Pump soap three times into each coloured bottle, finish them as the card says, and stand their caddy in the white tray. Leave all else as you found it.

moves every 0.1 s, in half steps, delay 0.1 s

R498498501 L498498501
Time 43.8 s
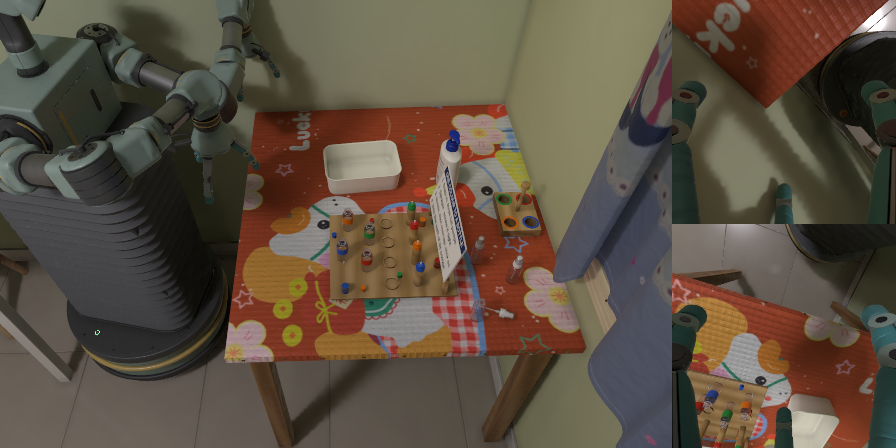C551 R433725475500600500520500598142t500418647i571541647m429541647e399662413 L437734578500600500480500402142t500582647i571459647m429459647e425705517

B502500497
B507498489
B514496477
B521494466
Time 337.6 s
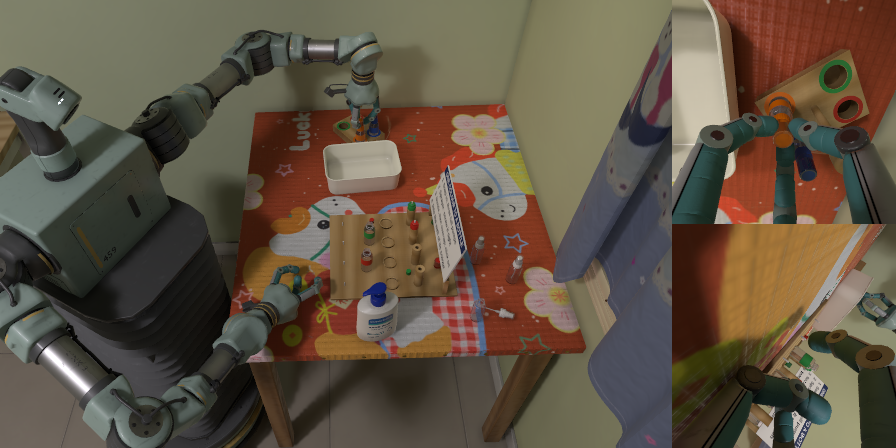C551 R480772428545541579520409535048t500529603i529517647m470516647e419724325 L516752552496600505438494578012t500513646i514494645m487494645e448697554

hold
hold
R498476501 Lt500488494i483509490m517509490
R498454501 Lt500495497i492504496m507504496
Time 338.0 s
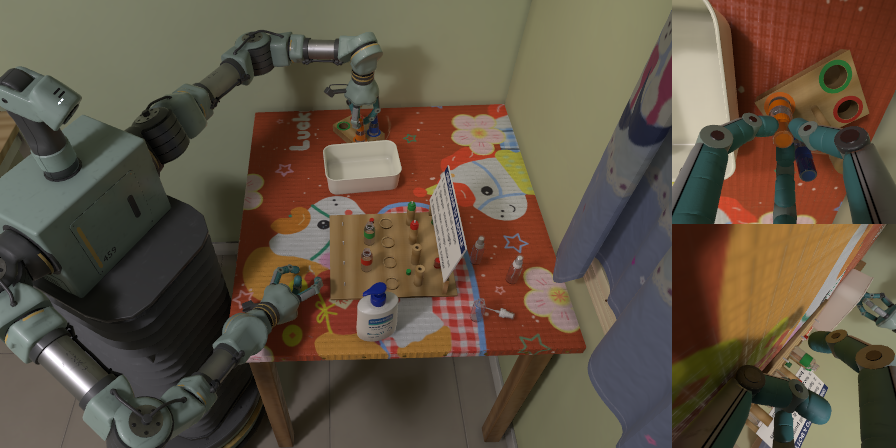C551 R480772428545541579520409535048t500529603i529517647m470516647e419724324 L516752552496600505438494578012t500513646i514494645m487494645e448697554

R498440499 Lt500501500i501500500m499500500
R498444499 L498492499t500502500i502499500m498499500
R496462499 L498474499t500503500i503498500m498498500
L498452499t500503500i503498500m497498500
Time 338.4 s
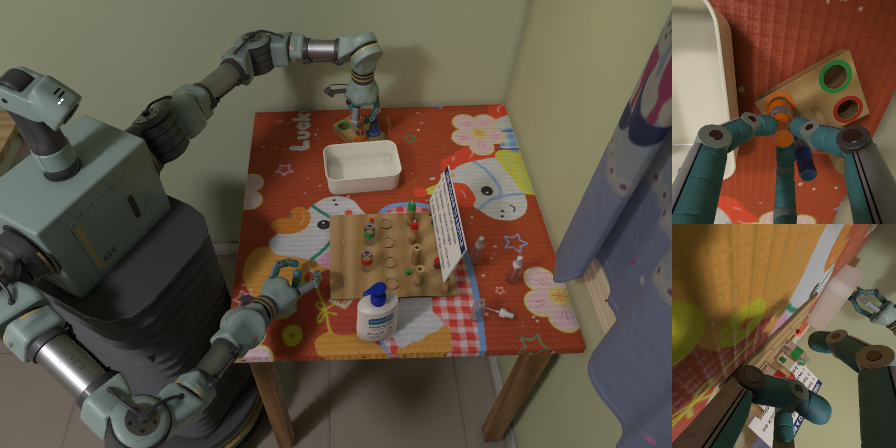C551 R480763429545541579520409535048t500529603i529517647m470516647e421717323 L516752552496600505438494578017t500516646i516493646m485493646e448697554

L496430499t500507500i505496500m495496500
R498494501 L491416497i504497501m495496501
L476404484t500505500i502497501
R498496501 L461398474
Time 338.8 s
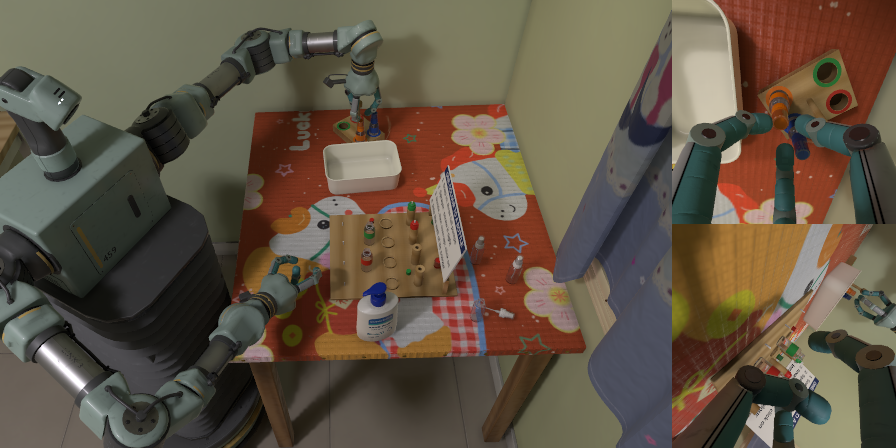C551 R480762429545541579520409535048t500529603i529517647m470516647e421717323 L516741552497600505438494578028t500522646i520490646m481490646e448695554

L455410470
L456428472m499499500
L461444474
L463450476
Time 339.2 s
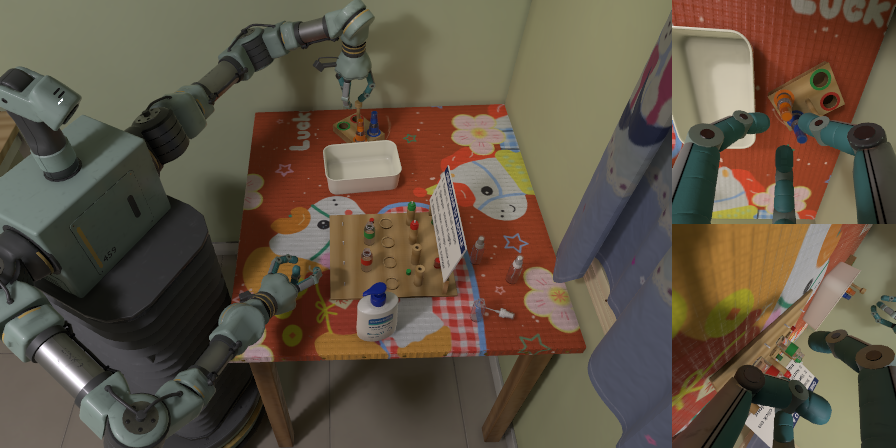C551 R480762429545540580520409535048t500529603i529517647m470516647e421717323 L510728548497600505438494578031t500524646i520488646m480489647e446694555

L463452476
L465452475
L468456478
L479470486
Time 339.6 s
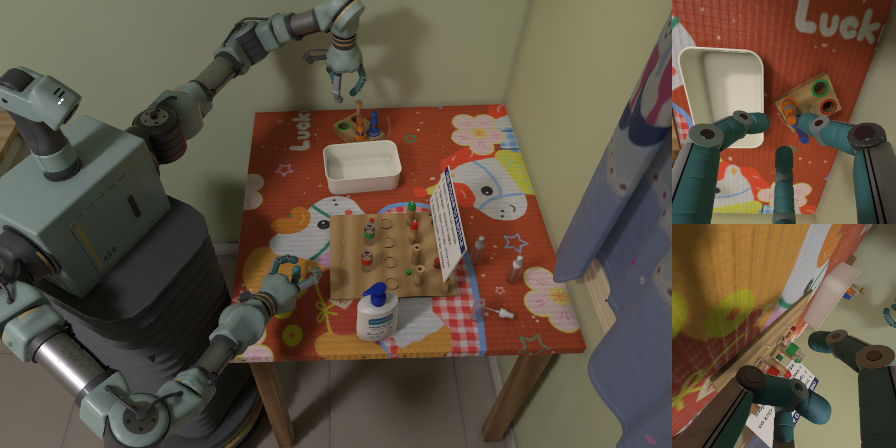C551 R480762429545541580520409535048t500529603i529517647m470516647e421717323 L504720544497600505437494578031t500524646i520488646m479488646e443690556

hold
hold
L498496499
hold
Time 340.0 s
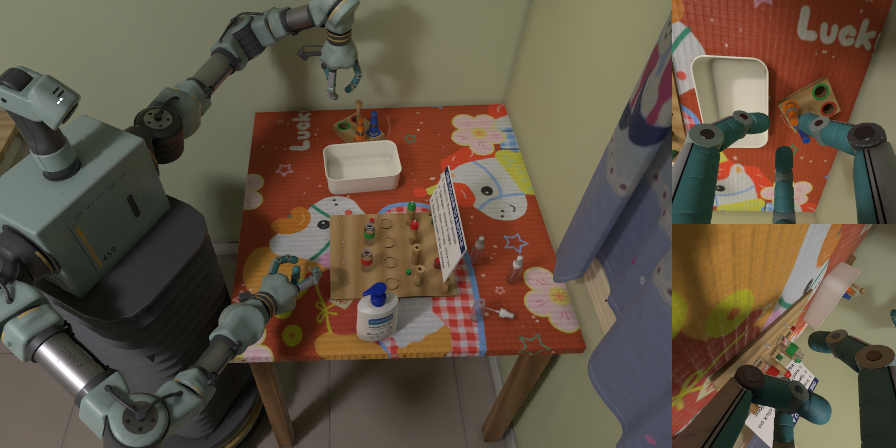C551 R480762429545541579520409535048t500529603i529517647m470516647e421717323 L502717542497600505438494578031t500524646i520488646m479488646e442687557

hold
hold
hold
hold
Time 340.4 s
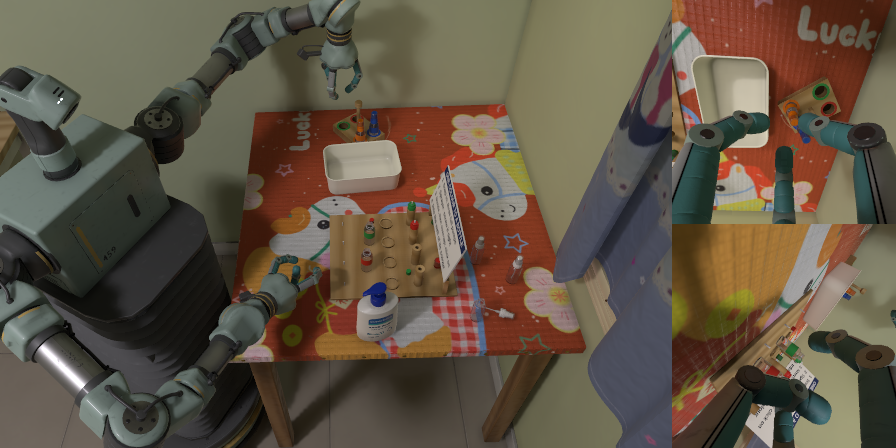C551 R480762429545541580520409535048t500529603i529517647m470516647e421717323 L502717542497600505438494578031t500524646i520488646m479488646e442687557

R496496499
hold
hold
R498496499
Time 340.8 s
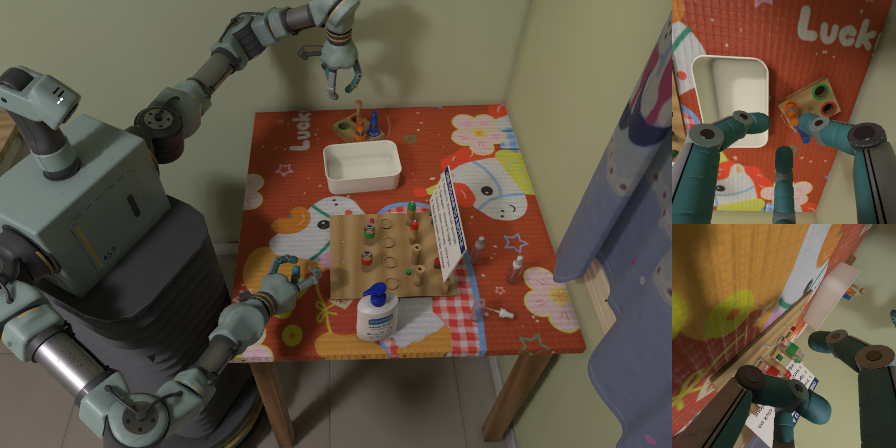C551 R480762429545541579520409535048t500529603i529517647m470516647e421717323 L502717542497600505438494578031t500524646i520488646m479488646e442687557

hold
hold
hold
B500501495
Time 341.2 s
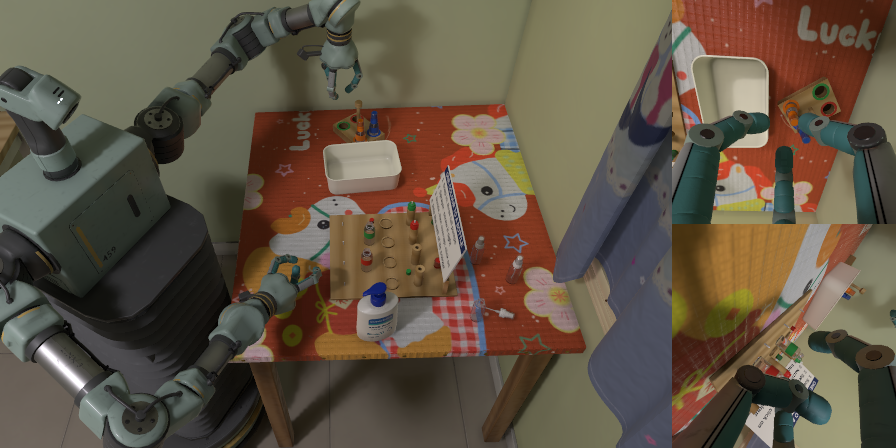C551 R480761429545541580520409535048t500529603i529517647m470516647e421716323 L502717542497600505438494578031t500524646i520488646m479488646e442687557

B499502484
B497504469
B496506455
B495508444
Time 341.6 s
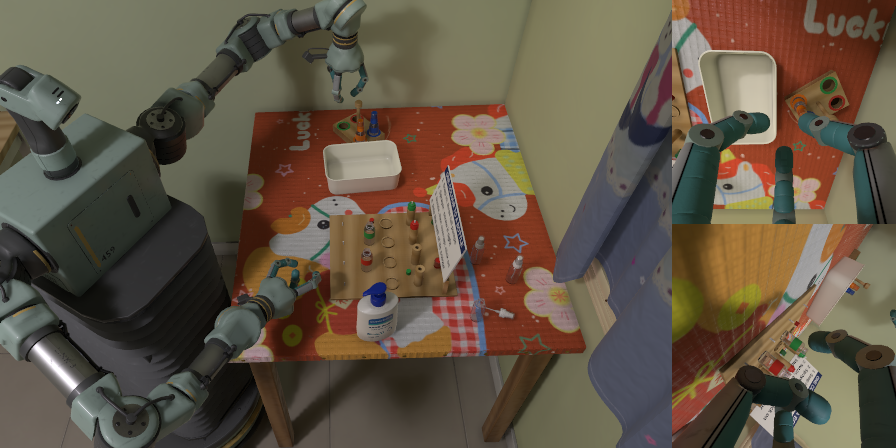C551 R480762424549541577521409534048t500529603i529517647m470516647e415716322 L507717537497600505441494581031t500524646i520488646m479488646e448687554

B495509436
B494510429
B494511426
B494510427
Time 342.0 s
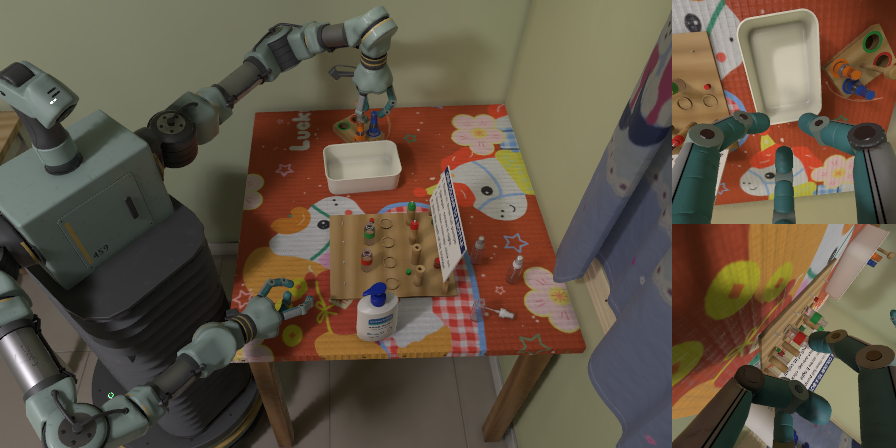C551 R476762406564541565528409529048t500529603i529517647m470516647e388716319 L526717510498600506460494591031t500524646i520488646m479488646e476687537

B495510431
B495509437
B496507447
B497505459
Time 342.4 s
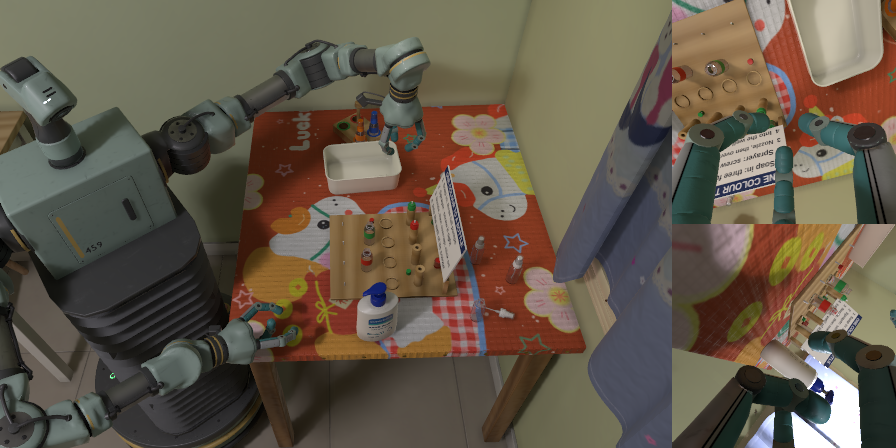C551 R469761391575541552533409523048t500529603i529517647m470516647e371716321 L538717485499600506477494597031t500524646i520488646m479488646e491687523

B498504472
B498502486
B499502492
B498505484
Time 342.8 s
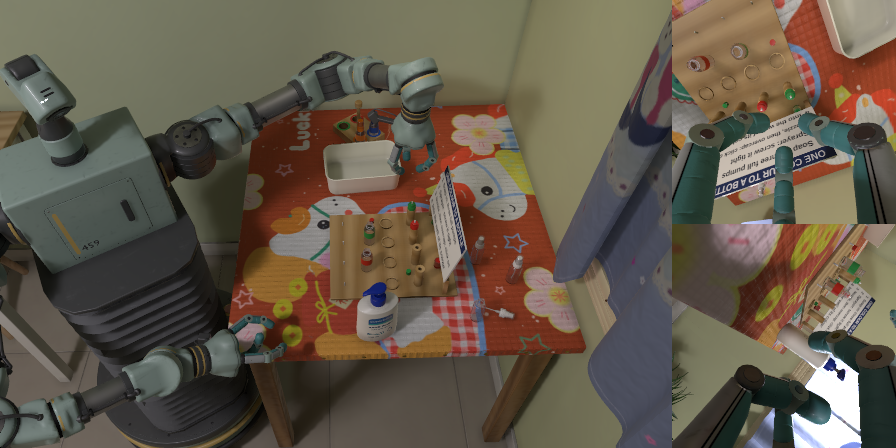C551 R465762384579541545535409520048t500529603i529517647m470516647e360716324 L542717471500600506486494599031t500524646i520488646m479488646e498687514

B497509468
B496512454
B496516443
B495518435
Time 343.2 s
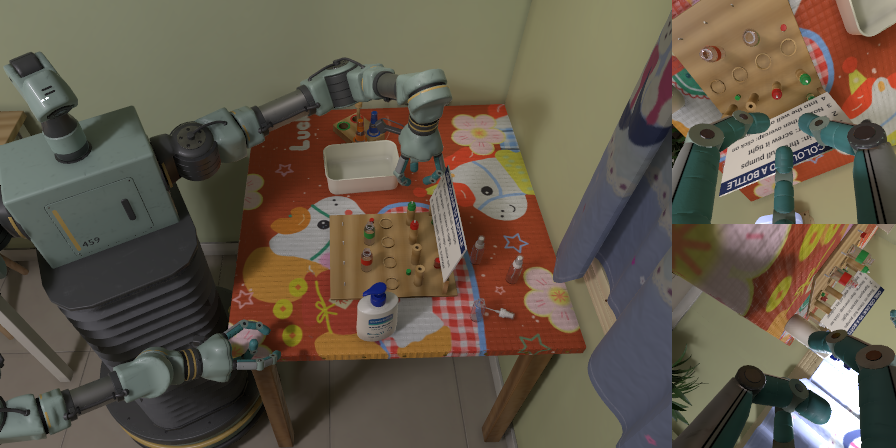C551 R462761379583541538537409517048t500529603i529517647m470516647e353716328 L546717459500600506494494600031t500524646i520488646m479488646e506687505

B494520429
B494520427
B495520428
B495518432
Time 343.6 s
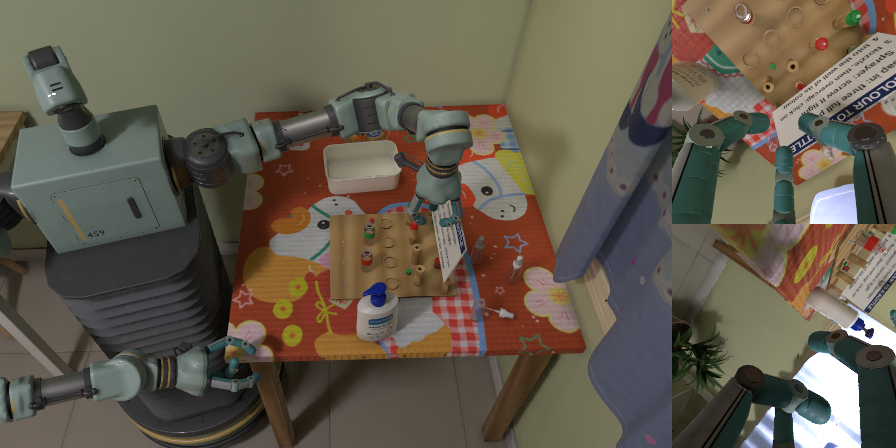C551 R453761368589541520539409509048t500529603i529517647m470516647e335716340 L552717429501600506515494599031t500524646i520488646m479488646e522687482

B495516440
B496514450
B497510463
B498506477
